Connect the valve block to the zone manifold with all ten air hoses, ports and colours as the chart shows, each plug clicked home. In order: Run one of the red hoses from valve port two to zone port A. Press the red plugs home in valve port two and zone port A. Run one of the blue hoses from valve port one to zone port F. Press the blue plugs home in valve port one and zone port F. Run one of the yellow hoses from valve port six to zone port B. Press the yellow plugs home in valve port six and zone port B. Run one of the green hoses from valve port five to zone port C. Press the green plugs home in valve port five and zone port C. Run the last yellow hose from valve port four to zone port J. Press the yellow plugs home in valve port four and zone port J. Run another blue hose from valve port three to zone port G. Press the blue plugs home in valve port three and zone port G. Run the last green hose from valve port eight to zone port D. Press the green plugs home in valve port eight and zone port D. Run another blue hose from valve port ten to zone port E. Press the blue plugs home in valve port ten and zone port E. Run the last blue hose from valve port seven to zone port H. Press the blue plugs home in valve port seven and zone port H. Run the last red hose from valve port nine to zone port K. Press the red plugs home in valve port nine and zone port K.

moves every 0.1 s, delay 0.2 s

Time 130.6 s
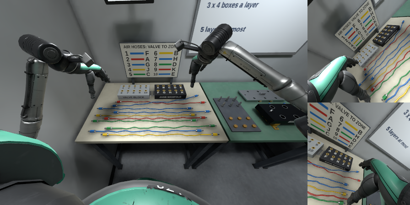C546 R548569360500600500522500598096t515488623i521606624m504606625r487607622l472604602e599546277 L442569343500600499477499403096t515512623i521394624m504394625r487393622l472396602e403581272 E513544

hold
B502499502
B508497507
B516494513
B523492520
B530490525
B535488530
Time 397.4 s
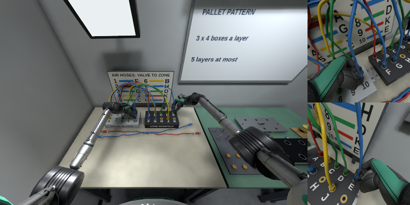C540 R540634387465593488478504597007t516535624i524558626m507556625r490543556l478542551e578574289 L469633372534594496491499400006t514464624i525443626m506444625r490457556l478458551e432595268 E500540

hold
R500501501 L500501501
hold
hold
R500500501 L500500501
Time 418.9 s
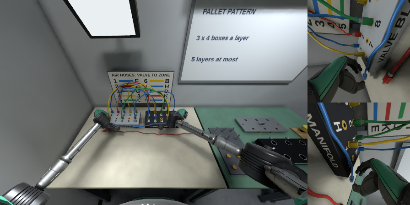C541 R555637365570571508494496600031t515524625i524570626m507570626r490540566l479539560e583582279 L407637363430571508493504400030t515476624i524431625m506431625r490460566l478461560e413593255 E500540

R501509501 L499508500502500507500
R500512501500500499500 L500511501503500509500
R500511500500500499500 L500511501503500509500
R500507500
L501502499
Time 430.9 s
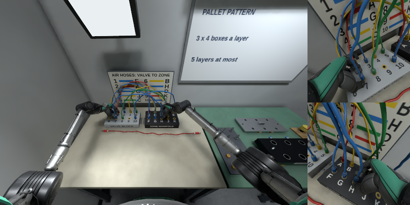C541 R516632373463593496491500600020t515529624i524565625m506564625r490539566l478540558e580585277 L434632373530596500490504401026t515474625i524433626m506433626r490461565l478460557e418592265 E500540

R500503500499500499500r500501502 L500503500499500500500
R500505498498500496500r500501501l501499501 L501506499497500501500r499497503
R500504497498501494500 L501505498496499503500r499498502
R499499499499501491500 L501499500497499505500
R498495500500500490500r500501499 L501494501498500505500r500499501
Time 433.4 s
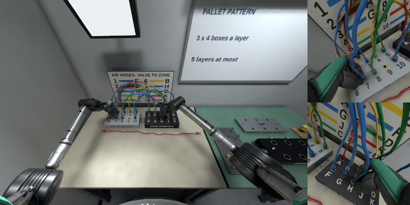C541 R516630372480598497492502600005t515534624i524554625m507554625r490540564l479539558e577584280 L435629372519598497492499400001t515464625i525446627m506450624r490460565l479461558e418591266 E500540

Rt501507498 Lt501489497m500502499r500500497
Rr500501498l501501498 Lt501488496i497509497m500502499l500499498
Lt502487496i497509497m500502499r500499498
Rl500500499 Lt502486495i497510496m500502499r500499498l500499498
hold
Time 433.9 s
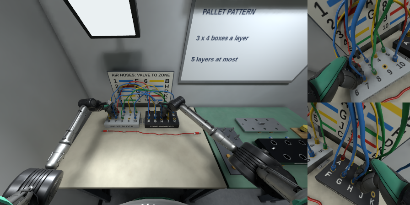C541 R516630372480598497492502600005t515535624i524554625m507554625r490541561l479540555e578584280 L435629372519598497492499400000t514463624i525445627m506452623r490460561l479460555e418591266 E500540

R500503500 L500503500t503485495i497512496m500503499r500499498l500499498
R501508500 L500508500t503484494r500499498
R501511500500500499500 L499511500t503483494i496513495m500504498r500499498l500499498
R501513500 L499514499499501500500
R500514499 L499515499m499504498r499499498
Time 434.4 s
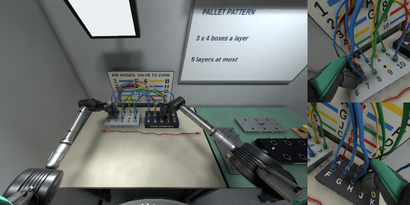C540 R516630373480598498492501600005t515535624i524554625m507554625r490541561l478540555e577584280 L434630373519598498492500400000t514461624i525446627m506452623r490458558l478459552e418591267 E500540

R500514499 L500515498
R501514498 L500515497
R501514498
R501514498 L499512498
R500511499 L499512499
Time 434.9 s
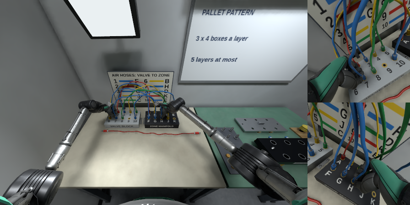C540 R516632372481598498492500600005t515535624i524555625m507554625r490541561l478540555e577585280 L434631373520598498491500400000t513461624i524445627m505453623r490457556l478458551e418591266 E500540

R500512500
L500512500
hold
R500512500
L499512500
hold
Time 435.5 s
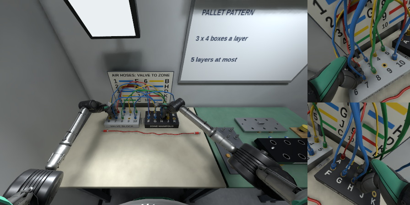C540 R516632373481598498492500600005t515535624i524555625m507554625r490541561l478540555e577585280 L434631373520598498491500400000t513461624i524445627m505453623r489457556l478458551e418591267 E500540

hold
R500507500 L499508501t504485495i497512496
R500502501 L499503501t503488496i498511496m500502499
R500498501 L500499501t503491497i498510497m500501500
R500495501r500500499l501501499 L500495501t502492498i497509497m501500500
R500494501r500501498l501501498 Lt502493498i497507497m500499500
Rt500504499i499498499m499499499 L500495500t502493498m500499500r500500501l501500501
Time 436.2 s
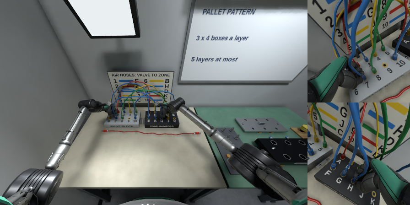C541 R516631372481598497492502600004t515535624i524555625m507554625r490541560l478540555e578584279 L434631372519598497491498400000t513462624i526446627m506453624r490457556l478458551e418591266 E500540

Rr499500500l500499500 L500496500t502494499i498507498r500500502l501501501
Rl500499501 Lr500501502l501501502
Lm500500501r500501502
Ri500499500r500500501 Lr500501502l500501502
hold
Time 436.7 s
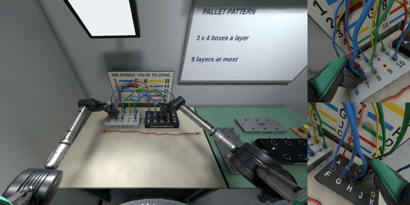C541 R516630372481598497492502600003t514536624i523554625m506552624r490541559l478540554e578584280 L434630372519598497491498400000t513463625i525446627m506451624r490458558l479459553e418591266 E500540

R500500499l501500501 L500498500i498507498m500501500
Rr500500501 Lr500500501l501500501
Rt501503500
Lr500500501
hold
R501499500t501502499i500499500m500501500r500500501l500500501 L498498500t502495498i498505498m500499500r500500501l500500501
R504497501t501499500i500503500m501505501r500500502l500500502 L496496500t502499499i499498500m501493501r500500502l500500502
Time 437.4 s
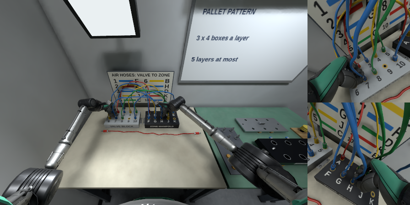C541 R516630372481598497492502600002t514536624i524554625m506552624r490541561l479540555e578584279 L434630372519598497491498400000t513463625i525447626m506452625r490459561l479460555e418591266 E500540

R508493500t501495500i500507500m501509501r500499504l500500503 L493492499t502505499i500492500m501487500r500502503l500501503
R511489498t500494500i500509500m500510501l500500502 L489487498500500501500t501507500i500489500m500487501r500502503
R511486490500500498500t500495500r500499503l500500502 L489486490500500502500t500507500i500488499m500491500r500501503l501501503
R508486479500500496500m500503500 L493486478500500504500i499495499l500500502
R505489466500500495500r500500501 L497489466499500505500
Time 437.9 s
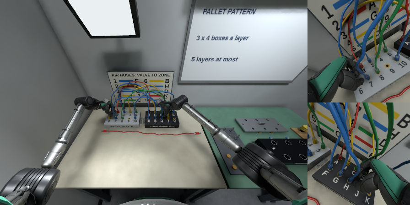C541 R520626370482598497492502600016t515531624i524562625m506563625r490540565l478540558e581583278 L430625371518598497491499400015t515468624i524437626m506438625r490461564l479461558e415590265 E500540

R503493456500500494500l501499501 L499493456499500506500r500499501
R509500457499500494500e523502481 L497500458499500506500i500501500
R519506468499500494500 L491506469500499505500
R533512483499500496500 L484512486500499504500
R544516496499501498500 L477516502499499502500
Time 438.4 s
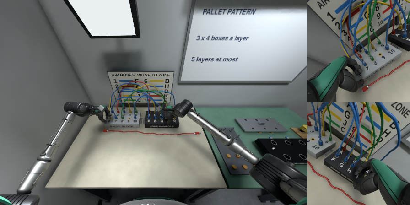C541 R526623352492600498493502600018t515530624i524563625m506563625r490540566l479539560e593585270 L427623353508600498492498400018t515470624i524436625m506437625r490460566l478461560e409593249 E500540

R552518505500501499500 L473518510499498502500
R555519508500501498500 L473519512
R553519506 L473518512501498502500
R550517505500501499500 L474517511501498502500
R543514505501501499500 L478514509501498501500
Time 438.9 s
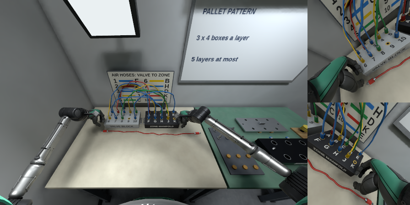C541 R554634353495600497494503600018t515530624i524563625m506563625r490540566l479539560e605580260 L413633357505600497496498400018t515470624i524437625m506437625r490460566l478461560e407592249 E500540

R531511504 L484511506
R518506502 L491506504501499501500
R507502501 L496502502
hold
hold
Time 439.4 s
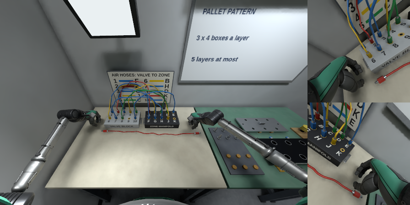C541 R565638355496600498495502600018t515530624i524563625m506563625r490540566l479539560e609577257 L407637359504600498498498400018t515470624i524437625m506437625r490460566l478461560e407591252 E500540

hold
hold
hold
L500501500
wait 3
R500504491
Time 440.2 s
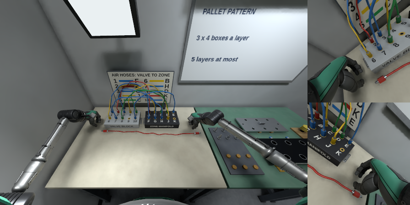C541 R565638355496600498495502600018t515530624i524563625m506563625r490540566l479539560e609577257 L407637359504600498498498400018t515470624i524437625m506437625r490460566l478461560e407591252 E500540

R499509483e507497490
R499514481500501499500
R499516485
R500518491
R500516496
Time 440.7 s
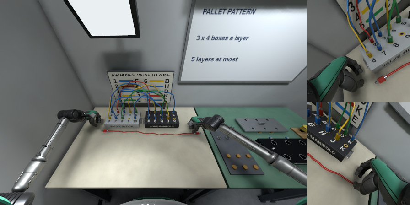C541 R565643348497600498496502600018t515530624i524563625m506563625r490540566l479539560e611578253 L407637359504600498498499400018t515470624i524437625m506437625r490460566l478461560e407591252 E500540

R500512500
R500507500
R500503500
R500503499
L501500500
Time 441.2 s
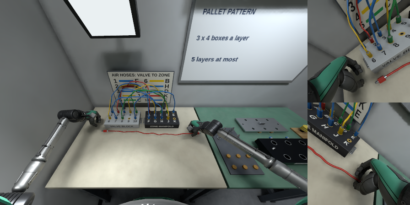C541 R565647347497600498496502600017t515530624i524563625m506562625r490540566l479539560e610579252 L407637359504600498498499400018t515470624i524437625m506437625r490460566l478461560e407591252 E500540

Rm500502501
Rt500502500i500499500m500499501
Rt500504501i500496501m500497501
Rt500504500m500496500
Rt500505500i500495500m500496500
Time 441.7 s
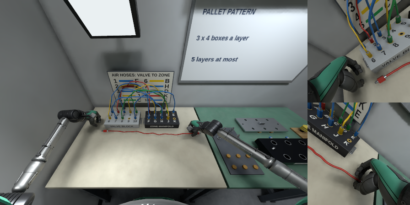C541 R565647348497600499496501600016t515531624i524562625m506562625r490540566l479539560e610579252 L407637359504600498498499400018t515470624i524437625m506437625r490460566l478461560e407591252 E500540

Rt500506499i500493499m500495500
Rt500505500i500493499m500496500
Rt500504500i500494500m500495500
Rt500504500i500495500m500495500
Rt500506500i499494500
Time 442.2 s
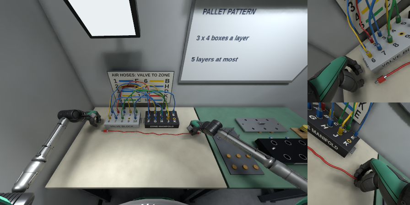C541 R565647348497600499496501600004t515537625i524555626m506556625r490540566l479539560e610579252 L407637359504600498498499400018t515470624i524437625m506437625r490460566l478461560e407591252 E500540

Rt500502499i499493498m500494499
Ri499493498m500494499
Ri499496499m500493499
Rm499493499
Rt500509498i498497499m499498499
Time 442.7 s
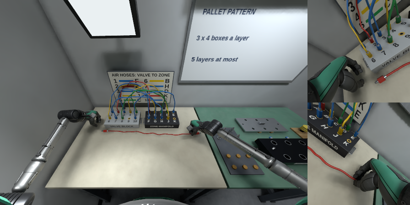C541 R565647348497600499496501600002t515534625i525551626m507552626r490540566l479539560e610579252 L407637359504600498498499400018t515470624i524437625m506437625r490460566l478461560e407591252 E500540

Rt501515496i498494498m499497498r500500497l500500498
Rt501517495i498493497m499496497
Rr500500497l501500497
Rr500500497l501501497
Rr500500497
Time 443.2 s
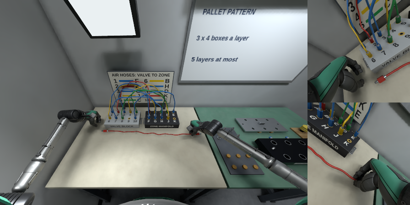C541 R565647348497600498496501600002t515535625i524551626m506552626r490540563l479539558e610579252 L407637359504600499498499400018t515470624i524437625m506437625r490460566l478461560e407591252 E500540

Rr500500497l500500498
Rr500500497l500500498
Rl500500498
R500501496r500501497l500501498
R499498493l500501498
R493496492
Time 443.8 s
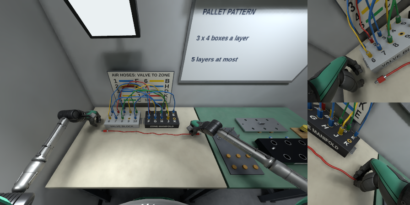C541 R565647347497600498496502600002t515535625i524552626m506552626r490540559l479540553e610579252 L407637359504600498498499400018t515470624i524437625m506437625r490460566l478461560e407591252 E500540

R486494493r500501499l500501499
R479496496l500501499 L500500500499499500500
R476498499r499501499
R474499500r499501499 L500501500500499500500
R475499501r499502499 L500501500500499500500
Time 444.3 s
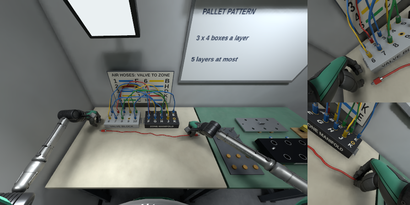C541 R558646344497600498496502600002t515535625i524552626m506552626r490541557l478541551e608581252 L407637359503600498498498400018t515470624i524437625m506437625r490460566l478461560e407591252 E500540

R475500500 L500500500500499500500
R476500500 L500500500500499500500
R479500499 L500500500500499500500
R485499500
R492500500
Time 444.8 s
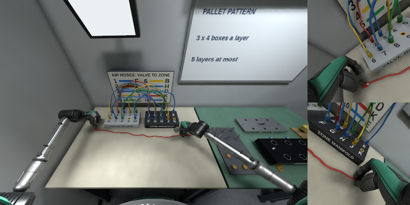C541 R546646344497600498496502600002t515535625i524552626m506552626r490543556l478542551e601586255 L407638359504600498500498400018t515470624i524437625m506437625r490460566l478461560e407591252 E500540

hold
hold
hold
L501496494500505500500
L502494489501509500500
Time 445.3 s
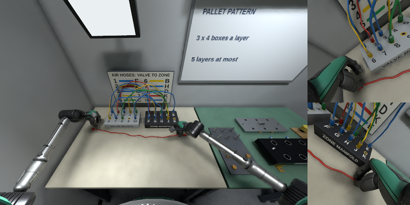C541 R543646344497600498496502600002t515535625i524552626m506552626r490543556l478542551e600587255 L407638359504600498500498400018t515470624i524437625m506437625r490460566l478461560e407591252 E500540

L502499487501510500500
L501506490500508500500
L501515494
L500521498
L500523500500500500500
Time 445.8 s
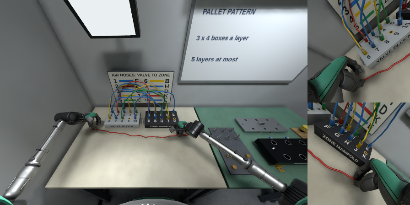C541 R543646344497600498496502600002t515535625i524552626m506552626r490543556l478542551e600587255 L408639355503600498487498401018t515470624i524437625m506437625r490460566l478461560e405591248 E500540

L500519501
R500499500 L500513500
L500508500
L500504499
hold
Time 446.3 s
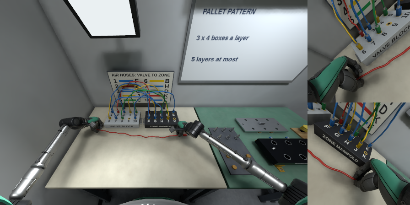C541 R543645344497600498496502600002t515535625i524552626m506552626r490543556l478542551e600587255 L408648355503600498487499401017t515470624i524437625m506437625r490460566l478461560e407592249 E500540

L500503499
hold
Lt500498500i500502500m500502500
Lt500496500i500504500m500504500
Li500505500
Lt500496500i500505500m500504500
Lt500496500i500505500m500504500
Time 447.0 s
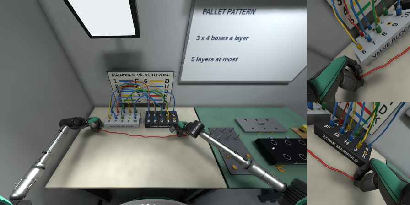C541 R543645344497600498496502600002t515535625i524552626m506552626r490543556l478542551e600587255 L408648355503600499487499401013t515468624i524438625m506440625r490460566l478461560e407592249 E500540

Li500506500m500504501
Lt500496500i500506499m500504500
Lt500496500i500507499m500505500
Lt500495500i500506500m500505500
Lt500496500i499506500m500505500
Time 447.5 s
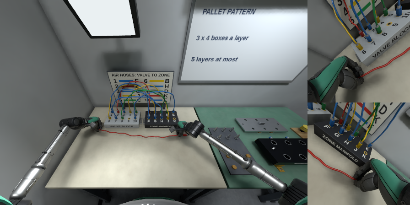C541 R543645344497600498496502600002t515535625i524552626m506552626r490543556l478542551e600587255 L408647355503600499487499401003t515464624i524445626m506445625r490460566l478461560e407592249 E500540

Lt500499499i499507498m500506499
Lm500507499
Lt500491498m499503499
Lt501485497i499503499m499503498r500500498l501500498
Lt501481495i498504499m499504497r500500497
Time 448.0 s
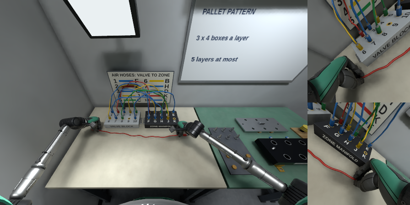C541 R543646344497600498496502600002t515535625i524552626m506552626r490543556l478542551e600587255 L408647355503600499487499401001t515468625i524452625m507450626r490460566l478461560e407592249 E500540

Lt501481495l501499497
Lr500500497
Lm499506497r500500497l501500497
Ll500500498
Lr500500497l500500498
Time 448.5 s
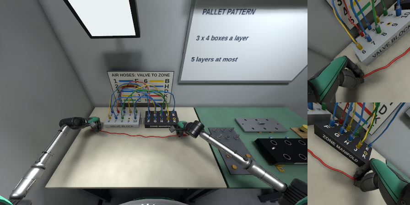C541 R543645344497600498496502600002t515535625i524552626m506552626r490543556l478542551e600587255 L408647355503600498487499401000t515464626i524450626m507448626r490460562l479460556e407592249 E500540

Ll500500498
R499495501 L500499500r500499497l500499498
R499489501 L501493500l500499498
R500479504 L501480500500499500500r500499498l500499498
R502470508501501500500e505491509 L501467501501498500500r500499498
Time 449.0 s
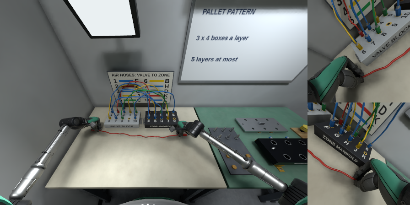C541 R543643344497600498496502600002t515535625i524552626m506552626r490543556l478542551e600587255 L408646355503600498487498401000t515464626i524450626m506448626r490459558l479459553e407592248 E500540

R505465516502502499500 L503460503502495500500l500499499
R508467524502502499500 L505460507502493501500r499499499l500499499
R510480532501502500500 L508474513501493501500r499498499
R511494536501502500500 L511490517501495500500
R509508531 L512507517501496500500
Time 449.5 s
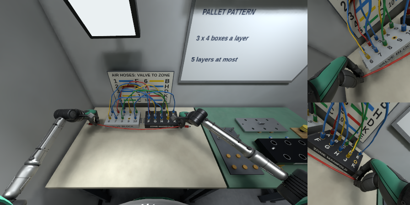C541 R546629356497600501499499600002t515535625i524552626m506552626r490543556l478542551e600583263 L411629359502600501497501400000t515464626i524450626m506448626r490457556l478458551e405591250 E500540

R506516522501501499500 L509515513
R504516510 L505516506
R501511502 L501511501
R500506499 L500506499
hold
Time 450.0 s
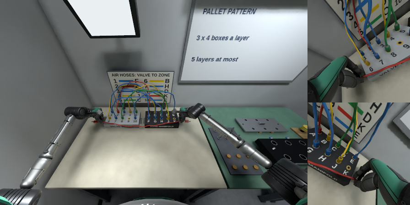C541 R549635364498600501500499600002t515535625i524552626m506552626r490543556l478542551e596584267 L414635363502600501499501400000t515464626i524450626m506448626r490457556l478458551e410592254 E500540

hold
hold
L500500500
hold
hold
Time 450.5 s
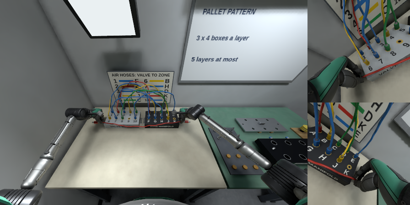C541 R549635364498600502500498600002t515535625i524552626m506552626r490543556l478542551e596584266 L414636363502600502499502400000t515464626i524450626m506448626r490457556l478458551e410592254 E500540

hold
Rt501512496i499496498m500496497r500500501l500500501 Lt501487495i499504498m500504497r500500501l500501501
Rt501502498i500505500m500505499r500498504l500500503 Lt501498498i500495501m500495499r500502504l500500503
Rt500492499i500512500m500514499r501498508l500499505 Lt500508499i501485501m500486499r500503508l501502507
Rt500489500i500516500m500515500r500499505l501498504 Lt500512499i501483500m500484500r500502505l501502507
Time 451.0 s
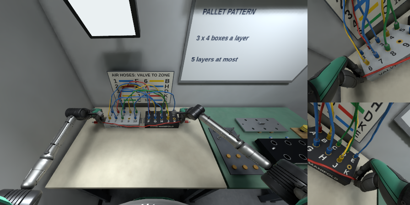C541 R549635364498600502500498600003t515536625i524553626m506554625r490542557l478542552e596584267 L414636363502600502499502400001t515464625i524449626m506446626r490457557l478459552e410592254 E500540

Rt500488500i500514499m500513500r500500503l501499503 Li500485499m500487500
Rt500494500m500506500r500500502l500500502 Lm500494500r500500502l501501503
Ri500503500l500500502 Li499497500m500499500
Rr500500502
Rr500500502 Lr500500502
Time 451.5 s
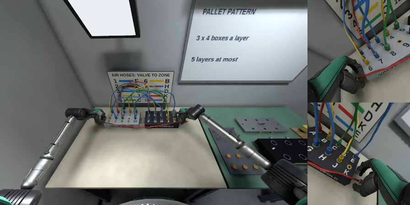C541 R549635364498600502500498600030t515524624i524570625m506570625r490541564l478540557e596584267 L414636363502600502499502400030t515475624i524430625m506430625r490460564l479461559e410592254 E500540

Rl500500501
Rr500499501
hold
R500499500l501499501 L500498500
R500496500 L500496500
R501495500500500497500 L500495500500500504500
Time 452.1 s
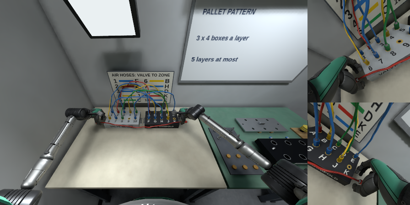C541 R549635364498600502500498600031t515524624i524570626m506570625r490540566l478540559e596584267 L414635363502600502499502400030t515476624i524431626m506431625r490460566l479461560e410592254 E500540

R501496500500499492500 L499496500500500508500
R501499500500499487500 L498499500501500513500
R502501500500499484500 L498501500501501516500
R503502501500499483500 L498503500501501517500
R503502501500499483500 L498502501501501517500
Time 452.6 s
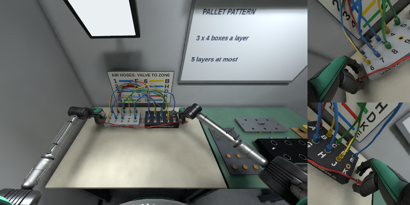C541 R550634364515599502499498600031t515524624i524570626m506570625r490540566l479539560e594584269 L412634363485599503498502400030t515476624i524431626m506431625r490460566l479461560e410592254 E500540

R503502501500498483500 L498503500501501518500
R503503500500498482500 L497503500501501518500
R503503500500499482500 L497503500501501517500
R503503500501499483500 L497503500501501517500
R503504500501499483500 L497504500501501518500
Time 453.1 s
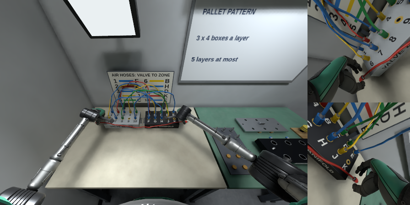C541 R553635364544590503496499600031t515524624i524570626m506570625r490540566l479539560e588584274 L410635363456590505496504400030t515476624i524431626m506431625r490460566l479461560e411593254 E500540

R503504500500499483500e489498510 L497504500501500518500
R503503500500499484500 L498503500500500515500
R502502501500499488500 L499502500500501512500
R501501500500499493500 L499501500500501508500
hold
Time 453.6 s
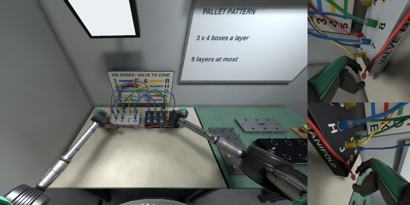C541 R555637365567574504494500600031t515524624i524570626m506570625r490540566l479539560e583583278 L407636363433574507494503400030t515476624i524431626m506431625r490460566l479461560e414594255 E500540

R500500499500500499500
R500500500
hold
hold
R500502500501499499500 L500503501501500502500
